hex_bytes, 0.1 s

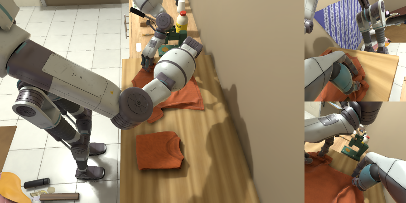R 161 867 900, 0 100 0, 10 0 99, 0, tips 21 53 151, 31 68 154, 6 66 153. L -18 888 929, -3 100 -2, 50 3 86, 25, tips 21 -35 153, 30 -81 155, 6 -81 154. Base. Camera 922, 0 80 60, 100 0 0

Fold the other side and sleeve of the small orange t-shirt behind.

800800800800800800FFF8008008008008008008008008008107F97E6800800800B3A8008278008007D98008007CC800800800800
